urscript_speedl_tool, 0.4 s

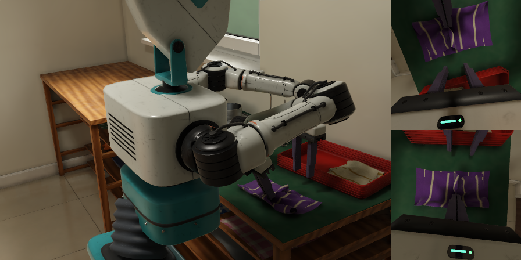R 191 676 1203, 37 91 20, 48 0 -88, 2. L 309 635 1276, 0 100 0, -49 0 87, 50. Base. Camera 702, -2 35 94, 100 5 0

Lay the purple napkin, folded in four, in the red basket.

speedl(in_tool([0.000, 0.000, 0.000, 0.00, 0.00, 0.00]), a=5) # right
rq_move(244) # right
speedl(in_tool([0.044, 0.008, 0.047, 0.00, 0.00, 0.02]), a=5) # left
rq_move(155) # left
set_base([0.000, 0.000, 0.000])
